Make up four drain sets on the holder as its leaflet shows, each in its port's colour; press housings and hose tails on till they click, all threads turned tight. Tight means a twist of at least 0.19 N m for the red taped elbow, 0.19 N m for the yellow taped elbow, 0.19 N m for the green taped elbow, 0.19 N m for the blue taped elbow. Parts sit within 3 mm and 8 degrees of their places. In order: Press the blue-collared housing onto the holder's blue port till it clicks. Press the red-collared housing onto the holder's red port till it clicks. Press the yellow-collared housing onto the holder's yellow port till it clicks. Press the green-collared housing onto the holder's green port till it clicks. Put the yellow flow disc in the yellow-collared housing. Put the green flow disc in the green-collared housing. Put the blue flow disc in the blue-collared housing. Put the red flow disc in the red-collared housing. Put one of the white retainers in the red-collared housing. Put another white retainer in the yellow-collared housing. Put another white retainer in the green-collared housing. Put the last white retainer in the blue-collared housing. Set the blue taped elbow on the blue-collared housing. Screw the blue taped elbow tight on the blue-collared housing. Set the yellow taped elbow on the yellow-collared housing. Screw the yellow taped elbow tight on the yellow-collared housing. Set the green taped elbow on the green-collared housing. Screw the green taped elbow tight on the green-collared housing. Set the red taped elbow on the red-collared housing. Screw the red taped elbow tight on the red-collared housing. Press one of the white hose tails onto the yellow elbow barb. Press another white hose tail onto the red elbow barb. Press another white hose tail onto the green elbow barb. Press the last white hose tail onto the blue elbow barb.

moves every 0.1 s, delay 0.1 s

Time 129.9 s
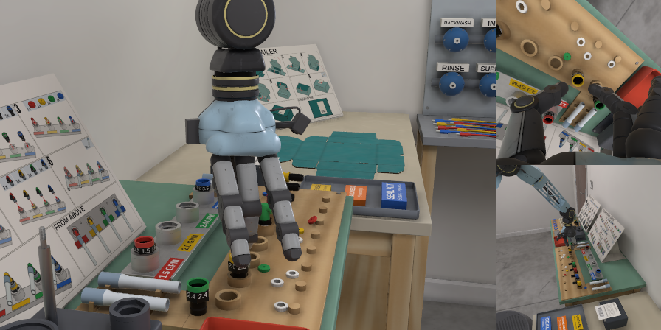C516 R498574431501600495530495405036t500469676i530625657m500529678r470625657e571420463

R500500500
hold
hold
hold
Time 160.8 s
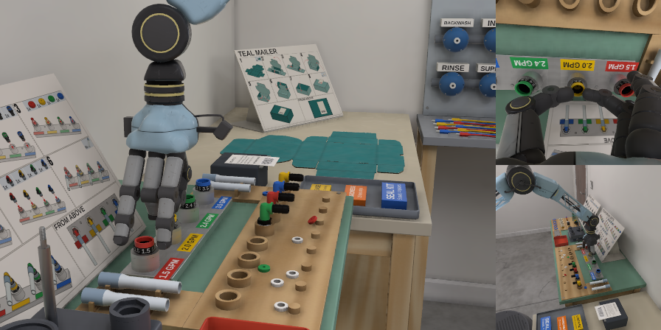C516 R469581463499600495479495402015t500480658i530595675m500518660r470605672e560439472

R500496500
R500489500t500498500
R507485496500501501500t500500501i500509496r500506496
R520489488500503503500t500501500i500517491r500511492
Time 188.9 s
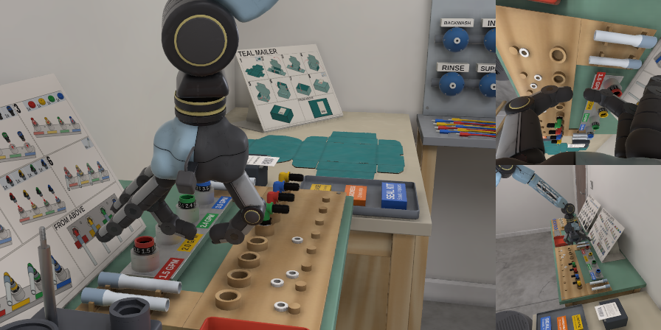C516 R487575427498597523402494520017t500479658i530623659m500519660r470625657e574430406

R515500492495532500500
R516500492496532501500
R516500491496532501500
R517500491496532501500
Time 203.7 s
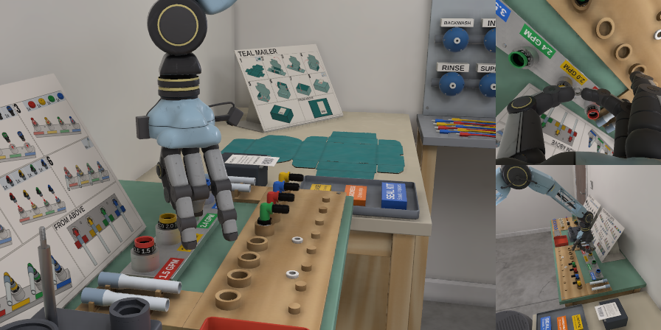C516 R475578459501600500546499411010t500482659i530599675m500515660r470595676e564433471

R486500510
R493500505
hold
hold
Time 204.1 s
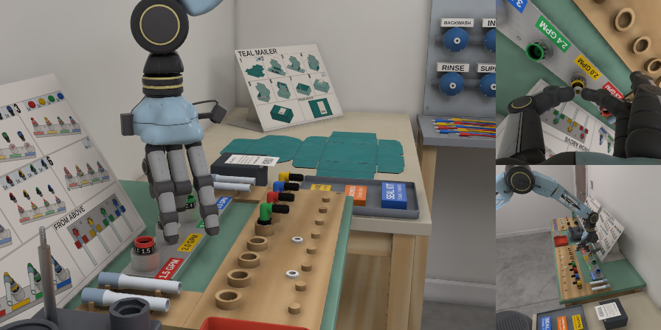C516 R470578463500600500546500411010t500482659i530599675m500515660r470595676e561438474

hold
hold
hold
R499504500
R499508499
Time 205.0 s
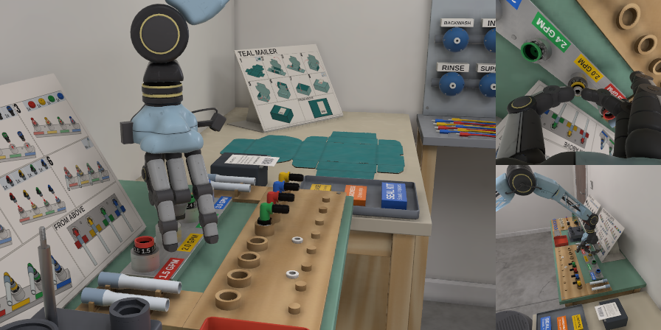C516 R469581463500600500546500411010t500482659i530599675m500515660r470595676e560440474

hold
hold
Rt500502499m500497499
Rt500501500m500499500
Rt500499500m500501500
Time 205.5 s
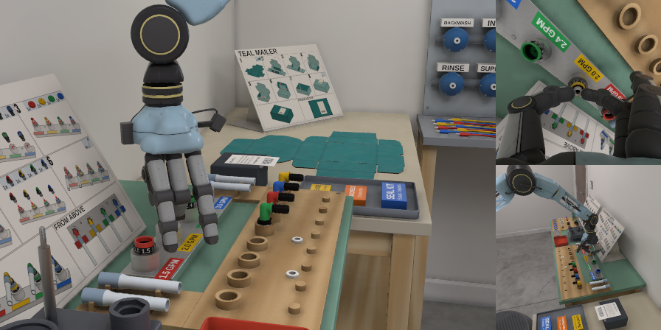C516 R469581463500600500546500411010t500482658i530599675m500515661r470595676e560440474

hold
Rt500498500m500502500
Rt500497500m500502500
Rt500495500m500504500
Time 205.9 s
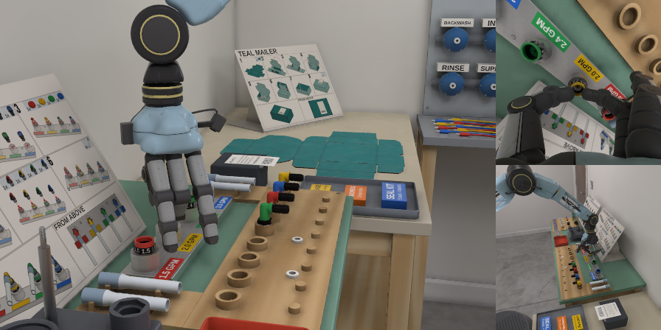C516 R469581463500600500546500411011t500481658i530599675m500515661r470595676e560440474

hold
Rt500496500
hold
R500496500
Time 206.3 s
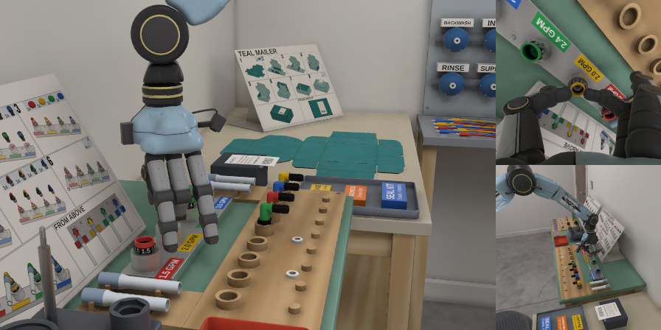C516 R469581463500600500546500411019t500477658i530599675m500519660r470595676e560440474

R500489500t500501500
R507485496500499500500t500502500i500508495r500510495
R519488488500496500500t500503500i500515491r500519489
R532494480500493500500i500516490r500520488
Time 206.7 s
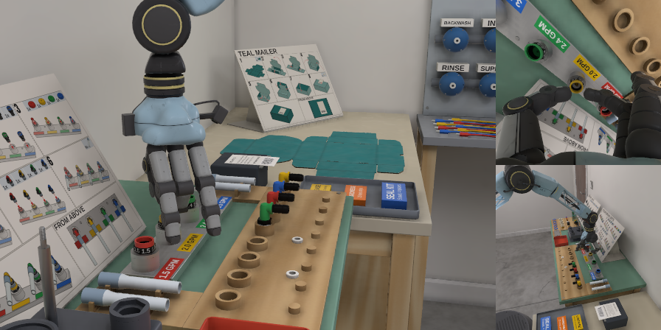C516 R471577462500600500547500412019t500477658i530603673m500519660r470600674e562437474

R542497475500491500500i500514490r500518488
R547499472500490500500i500511491r500511492
R548499471500490500500i500507494r500508494
R548500471500490499500i500506495r500505496
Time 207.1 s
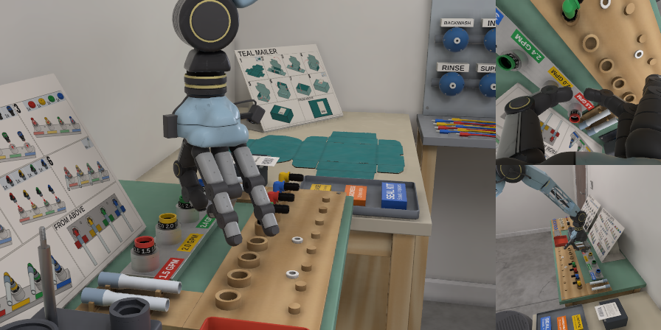C516 R488576452499600500558501419017t500479658i530620661m500519660r470621661e568426471

R548500471500490499500
R547504472500490499500
R544509473500491499500
R536516479500493499500
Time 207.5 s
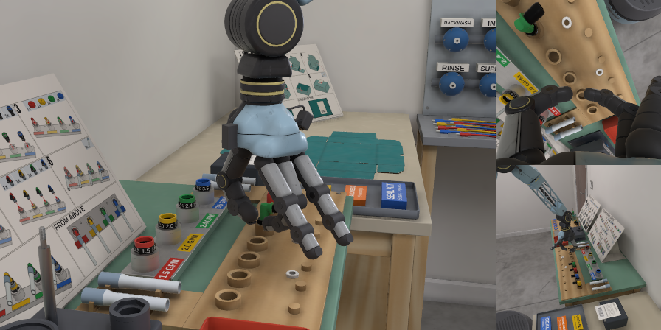C516 R508577441499600500569501428017t500479658i530625657m500519660r470625657e575417465

R524521486500495499500
R514521492500497499500
R506516497
R502509499
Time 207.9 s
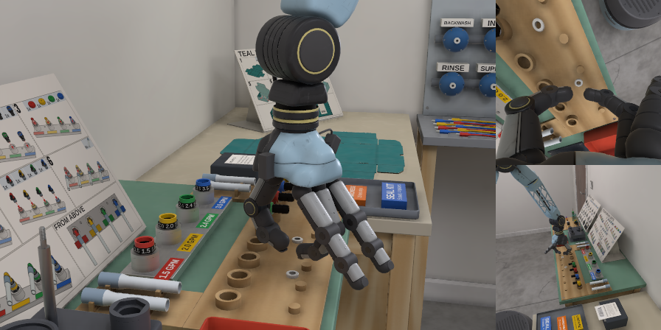C516 R517585435500600501574501432017t500479658i530625657m500519660r470625657e574417461

hold
hold
hold
hold
hold
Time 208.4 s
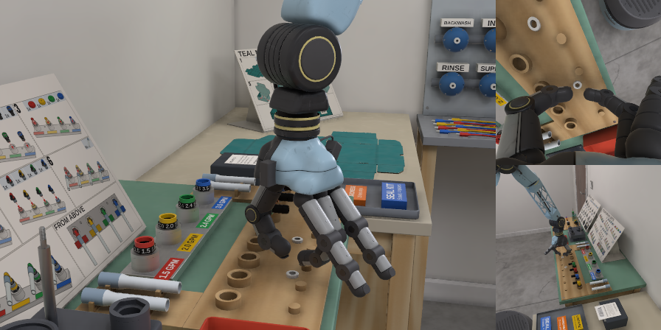C516 R517586435500600500574500432017t500479658i530625657m500519660r470625657e572418460

R499505500
R499510500499500501500
R500513500
R500512501
R500509500
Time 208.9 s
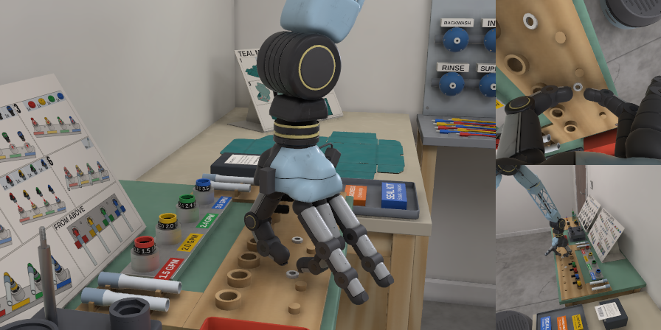C516 R517590435499600500574500432017t500479658i530625657m500519660r470625657e571421460

R500506500
hold
hold
R500500500
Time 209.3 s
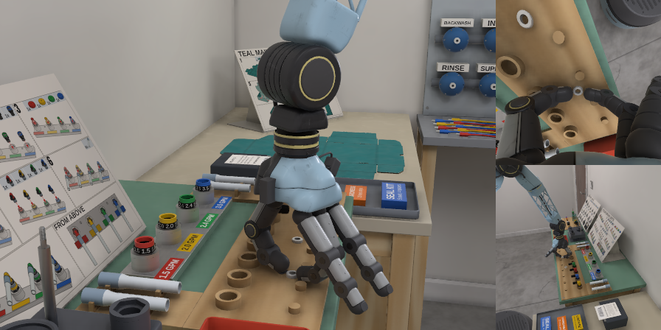C516 R517593435499600500574500432017t500479658i530625657m500519660r470625657e569422460

hold
Rt500502500m500498500
Rt500505500m500495500
Rm500495500
Rt500504500m500495500
Rt500499500m500499500
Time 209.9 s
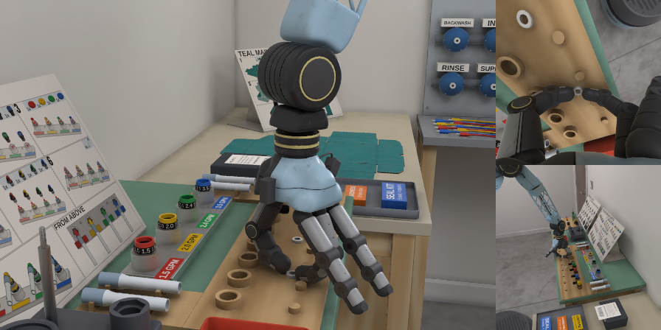C516 R517593435499600500574500432010t500482658i530625657m500516660r470625657e569422460

Rt500501499i500499501m500496498r500499501
Rt500503497i500495504m500494496r500495504
Ri500491508r500491508
R500499500t500504498m500493497
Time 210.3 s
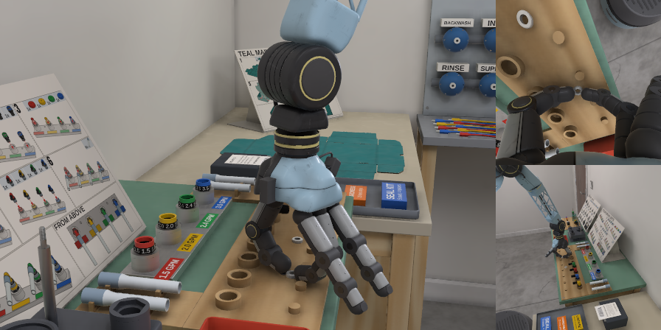C516 R517592435499600500574501432010t500482658i530623659m500515660r470623659e569422460

R500493500i500492506r500492506
R500486500i500492506r500492506
R500476501i500492506m500494497r500492506
R497470505i500492505r500492505
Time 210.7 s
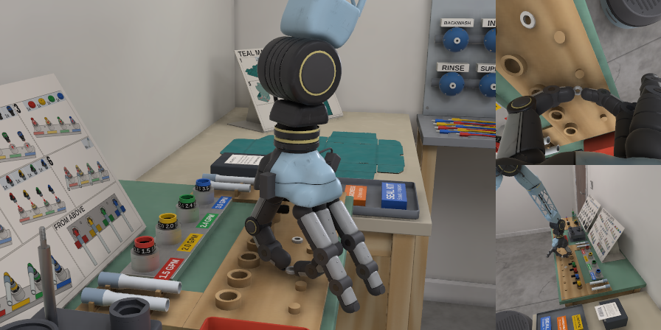C516 R516590435499600500574501432010t500481658i530613667m500515660r470613667e571421460

R485470518i500496502r500496502
R475478532e506497523
R466488542500500499500i500496502r500496502
R464495544i500494503r500494503
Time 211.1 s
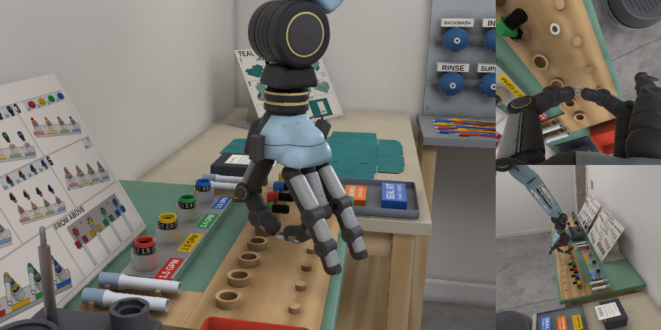C516 R510578444499600500574501432010t500481658i530606671m500515660r470606671e575417469

R463499545i500493504r500493504
R464501547
R463500547i500496502r500495502
R463500545
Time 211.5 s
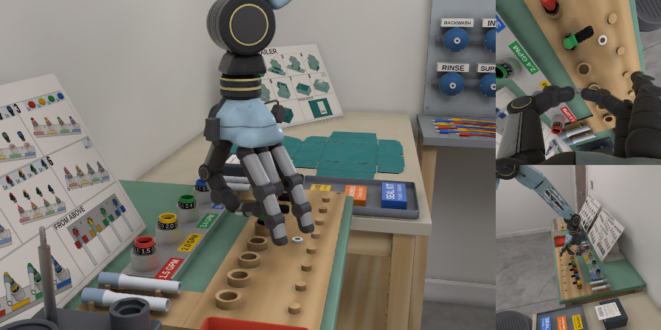C516 R496578460500600500574500433010t500481658i530600674m500515660r470600674e572423478

R464500543
R467501541500500501500i500498500r500498501
R472500535
R478500528i500498501
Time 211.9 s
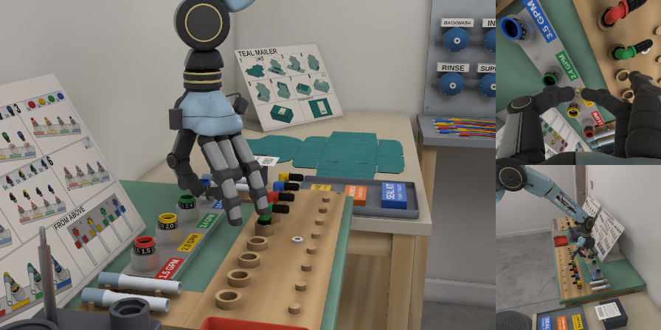C516 R482578478500600499574500433010t500481658i530596676m500515660r470596676e569432488

R486500518
R492500510
R497500503
hold
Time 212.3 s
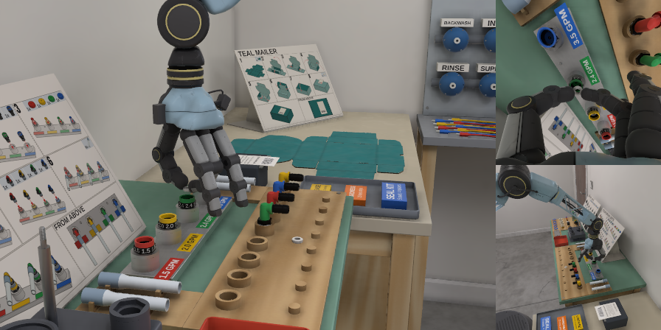C516 R475578486500600499574500433010t500481658i530595676m500515660r470595677e567438492

hold
R500499500
hold
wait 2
R500504500
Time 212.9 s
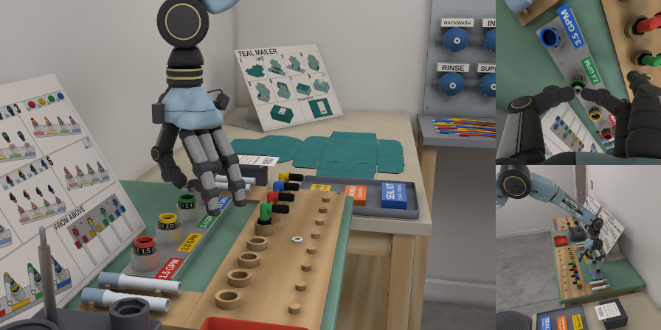C516 R475578487499600500574500433010t500481658i530595677m500515660r470595677e567437492

R499508499
R499510499
R499507500
hold
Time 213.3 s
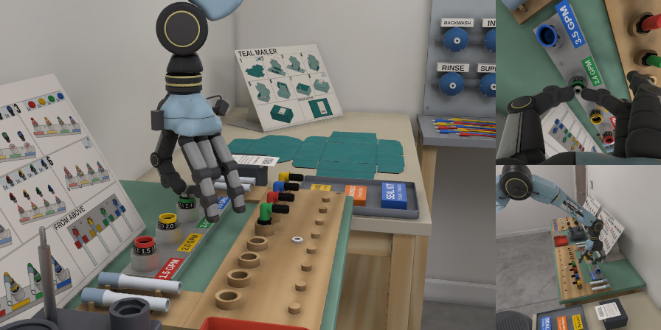C516 R474581486499600500574500433010t500481658i530595677m500515660r470595677e566439492

hold
hold
Rt500503498m500495498
Rt500501499m500498499
Rt500499500m500501500
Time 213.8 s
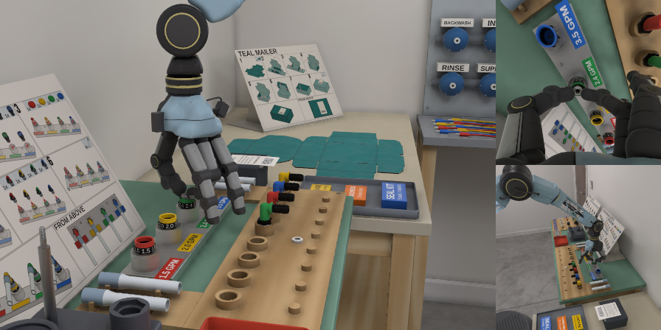C516 R474581486499600500574500433010t500481658i530595677m500515661r470595677e566440492

hold
Rt500498500m500502500
Rt500497500i500511494m500504500r500511494
Rt500498500i500517491r500519490
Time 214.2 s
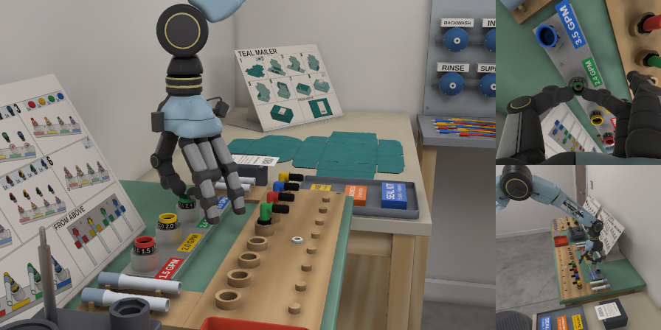C516 R474581486499600500574500433012t500480658i530595677m500516661r470595676e566440492

Ri500519489r500523486
R500499500i500516489r500516489
R500493500i500512491
R502486499i500510492r500505496
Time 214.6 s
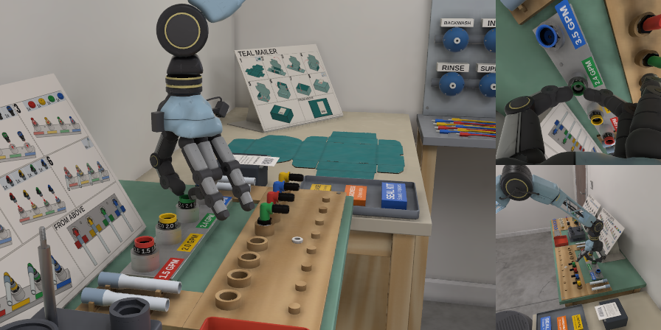C516 R474581486499600500574500433017t500479658i530616664m500519661r470616664e566440492

R508482496500505500500
R515484492500510500500i500503497r500505496
R526490488500517500500r500505496
R535496484500522499500r500504496
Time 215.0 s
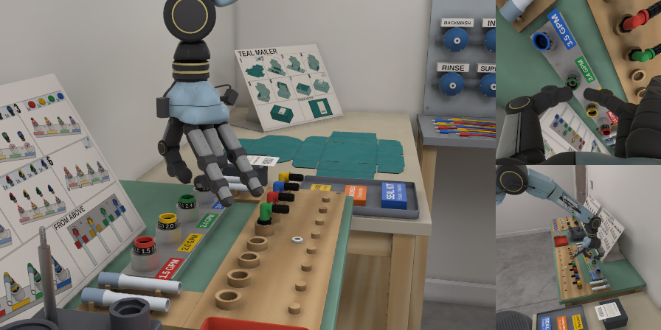C516 R478574484499600500567501426017t500479658i530623659m500519661r470621660e569434491

R542499481500527499500i500504497
R545500479500530499500
R547499478500531499500i500503497
R548499478500531499500
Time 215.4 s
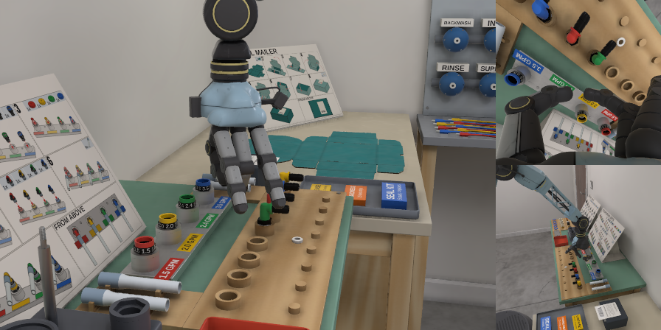C516 R498574476499600500528500404017t500479658i530625657m500519661r470624657e576418480

R546500478500530499500
R544502479500528499500
R537509482500524499500
R529517487500518499500
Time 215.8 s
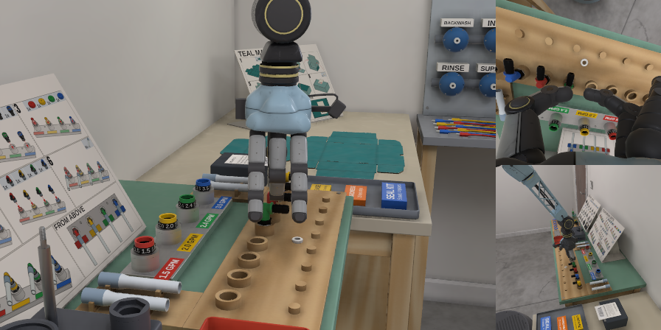C516 R514575468499600500492500400017t500479658i530625657m500519661r470624657e581411471

R517524492500511499500
R508526497
R502521499
R500514500500500500500
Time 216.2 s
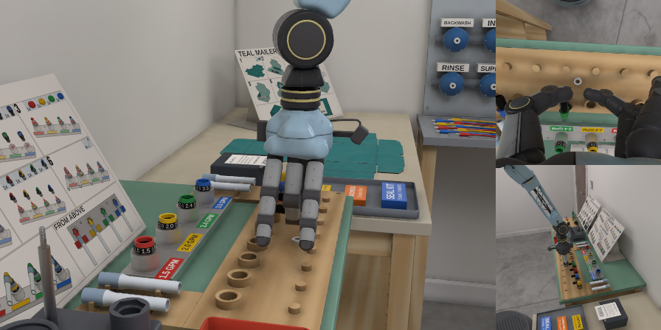C516 R520584466500600501479500402017t500479658i530625657m500519661r470624657e578413466

hold
hold
R501500500
hold
